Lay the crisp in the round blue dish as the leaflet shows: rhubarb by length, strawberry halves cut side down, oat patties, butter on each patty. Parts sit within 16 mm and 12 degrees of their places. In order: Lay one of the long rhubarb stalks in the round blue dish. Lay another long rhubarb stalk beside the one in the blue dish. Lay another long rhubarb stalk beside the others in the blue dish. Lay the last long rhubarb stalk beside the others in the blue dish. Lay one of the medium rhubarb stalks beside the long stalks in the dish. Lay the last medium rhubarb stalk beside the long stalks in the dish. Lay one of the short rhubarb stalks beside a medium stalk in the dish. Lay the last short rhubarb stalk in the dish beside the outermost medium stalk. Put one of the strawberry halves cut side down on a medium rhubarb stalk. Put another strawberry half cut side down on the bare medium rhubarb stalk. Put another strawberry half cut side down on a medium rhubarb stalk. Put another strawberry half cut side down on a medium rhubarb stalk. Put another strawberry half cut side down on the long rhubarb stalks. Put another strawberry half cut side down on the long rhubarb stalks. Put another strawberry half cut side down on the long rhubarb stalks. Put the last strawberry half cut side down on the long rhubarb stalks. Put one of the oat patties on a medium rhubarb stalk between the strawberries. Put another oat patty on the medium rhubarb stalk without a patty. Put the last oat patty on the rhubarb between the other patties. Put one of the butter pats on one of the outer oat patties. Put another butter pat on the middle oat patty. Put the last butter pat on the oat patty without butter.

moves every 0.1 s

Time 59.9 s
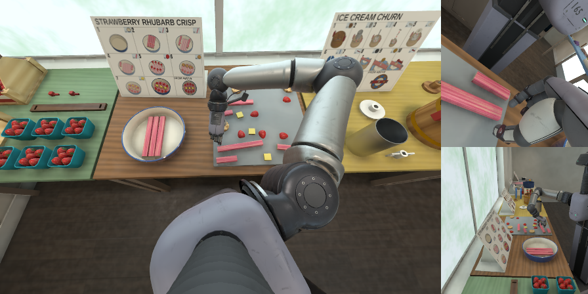C567 R503625312508600497482498402019t512517605i513562606m506536562r492534555e567562318 E474567

R548506493501477506500
R545509493501477506500
R540512494501479505500
R529513495501483504500
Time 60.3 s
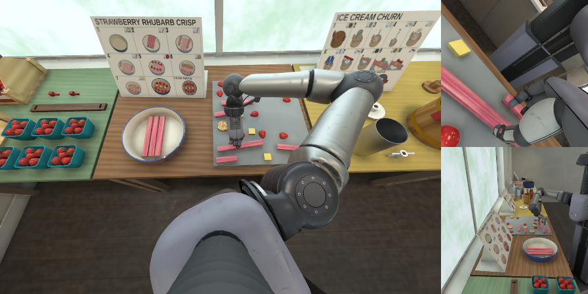C567 R518628310501600499507499400019t512517605i513562606m506536562r492534555e578565311 E474567

R518513496501488502500
R509509498
R503505499500497500500
hold
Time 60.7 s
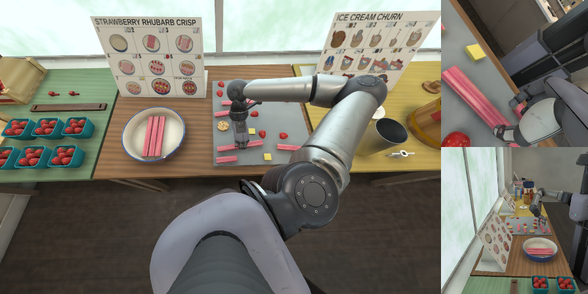C567 R521631310500600500515500401019t512517605i513562606m506536562r492534555e580566309 E474567

hold
hold
R499507499501499500500t500497500i499503500
R499514498t500496500i499504500
R499517498
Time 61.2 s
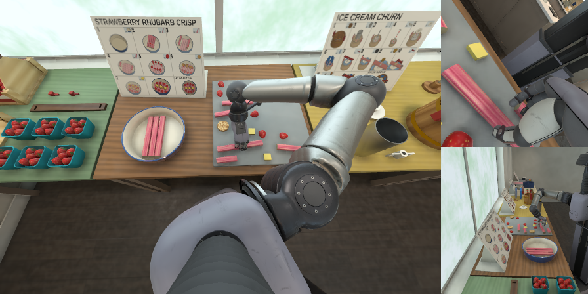C567 R521633310500600500516500401022t512515605i512564606m506536562r492534555e580566309 E474567

R499515499
R499510499
R500505499500500499500
hold
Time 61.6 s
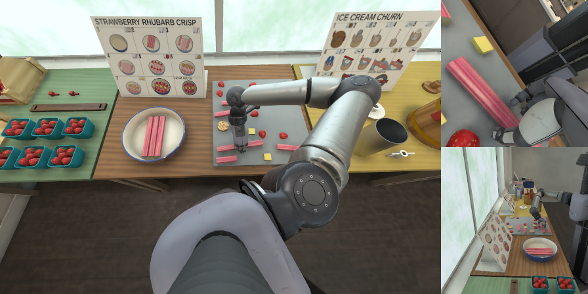C567 R521637309500600500516500401024t512514605i512565606m506536562r492534555e579567310 E474567

hold
hold
Rt500507500i500493500
hold
Rt500506500i500492500
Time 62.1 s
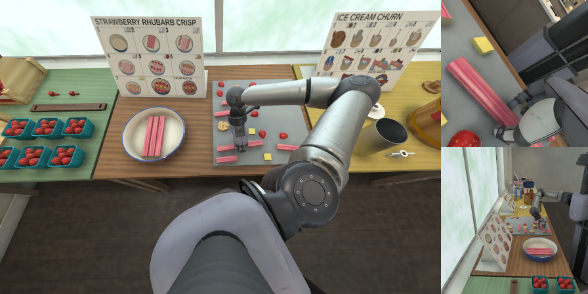C567 R521637309500600500516500401017t512518605i512560606m506536562r492534555e579567310 E474567

Rt500505500i500492500
Rt500505500i501492500
Rt500505500i501492500
Rt500504499i501494498
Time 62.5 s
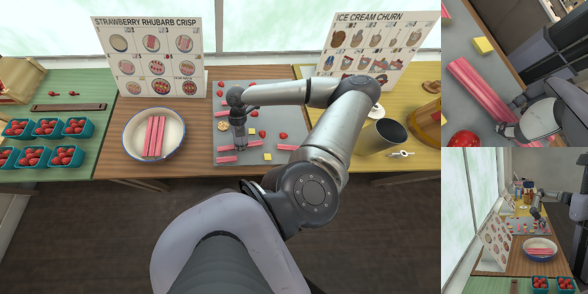C567 R521637309500600500516500401011t512522605i512555607m506536562r492534555e579567310 E474567

R499500500t501508497i502490496m500500498r500500498
Rt501513496i502487495m500500497
Ri502488496r500500497
R499497499i501489497m500500497
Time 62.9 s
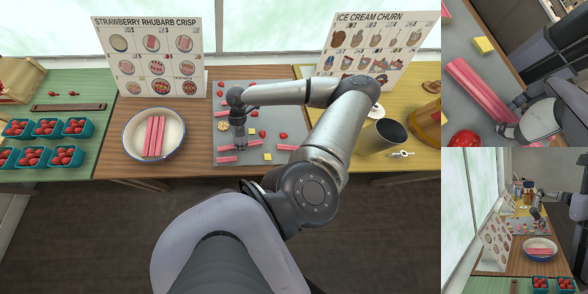C567 R521637309500600500516500401010t512522605i513553605m506537559r492534553e579567310 E474567

R499493499r500500498
R499488499m500500497r500500498
R500482500
R498478500500503501500i502488496m500500497r500500498
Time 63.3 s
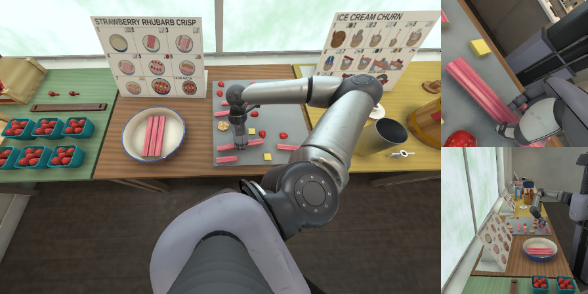C567 R521634309500600500516500401010t512522604i513553606m506537556r492534551e579566310 E474567

R495474501500509502500
R488473501500515504500t502512497m500500498r500501498
R480474503499519505500
R472478504499521506500
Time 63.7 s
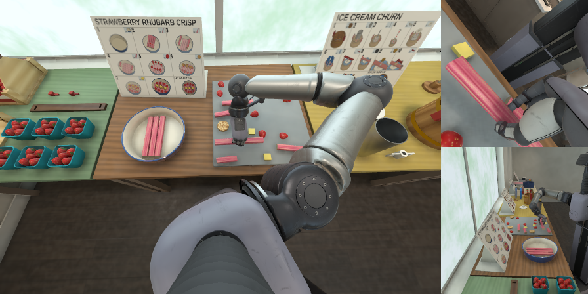C567 R518626310497600500503501400010t513522604i513553605m506537554r492535549e582565307 E474567

R466482505498522506500t501512497m500501499r500501499
R463487505498523506500
R462490506497523506500
R462492506497523506500
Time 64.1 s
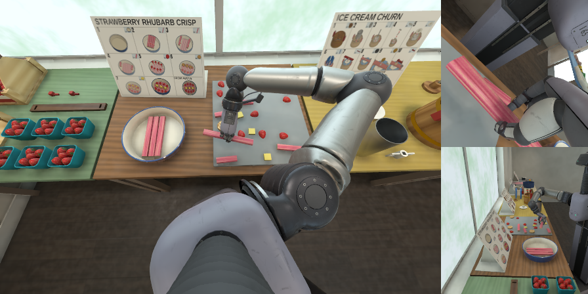C567 R507621312490600500478498403011t513522605i513553605m506538553r492536548e580563309 E474567

R461494506497523506500e494502506
R461495506497523506500
R461497506496523507500
R461497506496523507500
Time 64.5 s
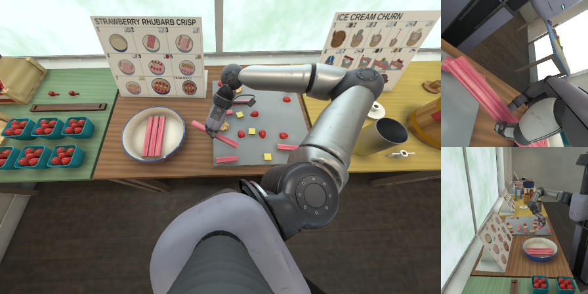C567 R494619314484599500454492412011t513522605i513553605m506538553r492536548e577563312 E474567

R461499506495523507500
R461499506495523506500
R461500506495523506500
R461500506494523506500
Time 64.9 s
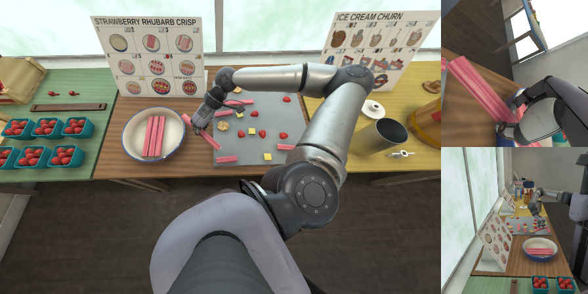C567 R481619316477597499434484427011t513522605i513553605m506538553r492536548e573564314 E474567

R462500506494523506500
R462500506494522507500
R461501506493522507500
R461501506493522506500
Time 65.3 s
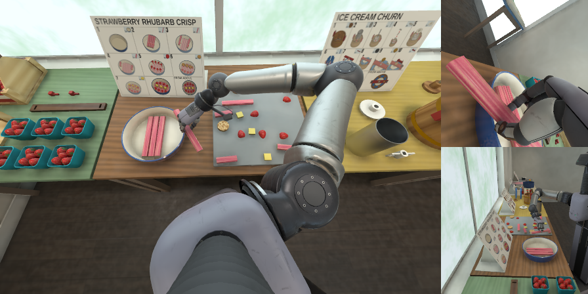C567 R468619319470595499419474447011t513522605i513553605m506538553r492536548e568564317 E474567

R461501505492522506500
R461502505492522506500
R461503505492522506500
R463504506492521506500
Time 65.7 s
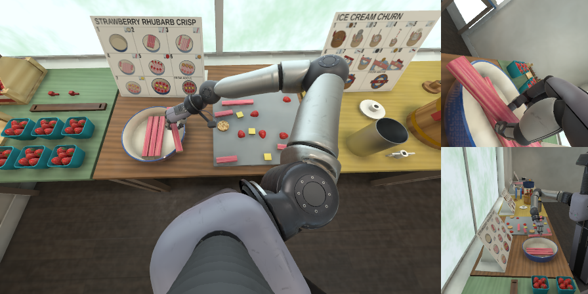C567 R455620321463593498411464472011t513522605i513553605m506538553r492536548e560562321 E474567

R465505505492520506500
R471506504493517505500
R479507503495513504500
R488506502497509502500
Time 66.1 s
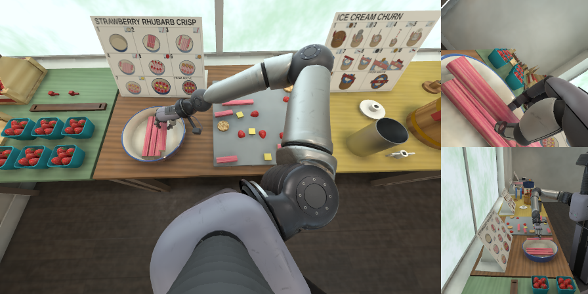C567 R445622323458591498410458493011t513522605i513553605m506538553r492536548e551559324 E474567

R494504501
hold
hold
hold
